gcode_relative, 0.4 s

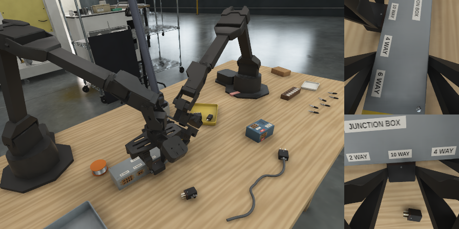R 310 -157 40, -5 -1 -100, -12 99 0, 38. L 254 -102 27, 15 -61 -77, -97 -23 -1, 62. Camera 724 -309 464, -76 39 -52, 50 86 -7

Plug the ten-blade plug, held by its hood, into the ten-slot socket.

T1 G91 G1 X0.4 Y-0.2 Z0.1 A0.0 B0.0 C0.0 S52.9
T2 G91 G1 X0.0 Y0.0 Z0.0 A0.0 B0.0 C0.0 S66.0
